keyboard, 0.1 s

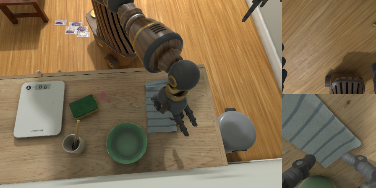R 99 639 190, -6 99 -11, 79 -2 -61, 40, tips 0 -30 145, 23 103 129, 0 28 147, -23 99 133. L 581 723 759, 0 100 0, -65 0 -76, 126, tips 0 76 145, 23 -74 147, 0 -74 147, -23 -74 147. Camera 713, 2 93 38, 100 -2 0

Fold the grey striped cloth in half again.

R> d1 f1 s6 k1 q7
